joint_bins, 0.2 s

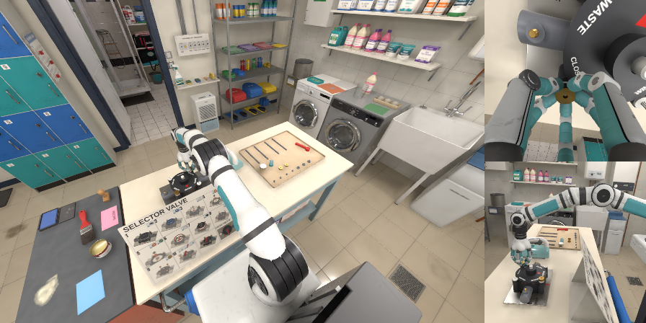R joints -1 65 50 0 66 -48, 781 18 99, -1 1 -100, 66 75 0, 20, tips 0 -17 144, 17 -5 144, 12 14 145, -10 16 145, -17 -6 145. Torso joints 767. Base. Head -33 44. Camera 13 142 856, 59 -39 -70, -55 -83 0

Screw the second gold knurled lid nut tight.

128 127 130 129 127 206 9 128 128 128 128 128 128 128 128 128 128 128 128 128 128 128 128 128 128 128 128 128
